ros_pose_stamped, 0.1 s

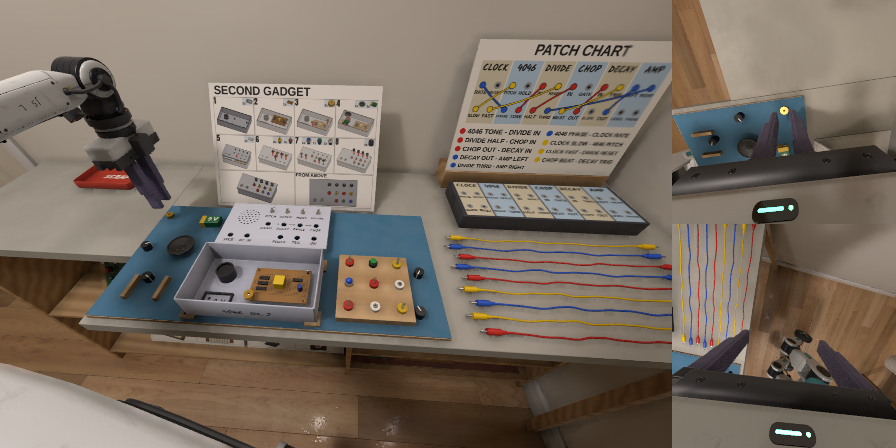R 300 -386 254, 0 0 -100, -94 -33 0, 128. L 478 567 70, -1 -1 -100, 97 23 -1, 21. Base. Camera 148 25 457, 68 21 -70, 30 -95 0
right_pose: {position: {x: 0.3004, y: -0.3859, z: 0.2541}, orientation: {x: -0.815, y: 0.580, z: 0.000, w: 0.001}}
right_gripper: {position: 0.1280}
left_pose: {position: {x: 0.4778, y: 0.5675, z: 0.0704}, orientation: {x: 0.619, y: 0.785, z: -0.007, w: 0.002}}
left_gripper: {position: 0.0211}
base: {forward: 0.0000, left: 0.0000, turn_left: 0.000}

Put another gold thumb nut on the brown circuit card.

right_pose: {position: {x: 0.3003, y: -0.3860, z: 0.2541}, orientation: {x: -0.815, y: 0.580, z: 0.001, w: 0.000}}
left_pose: {position: {x: 0.4790, y: 0.5667, z: 0.0504}, orientation: {x: 0.618, y: 0.786, z: 0.000, w: 0.000}}
base: {forward: -0.0001, left: 0.0000, turn_left: 0.000}
